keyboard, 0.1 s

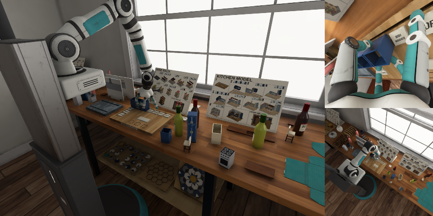R -166 541 1173, -24 93 28, -59 9 -81, 57, tips 0 -37 147, 97 -31 142, 21 29 146, -21 29 147, -90 -29 145. Base. Camera 614, -3 45 89, 100 6 0

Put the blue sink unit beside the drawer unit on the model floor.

> z7 index 3 -1 -3 little -5 -2 -4
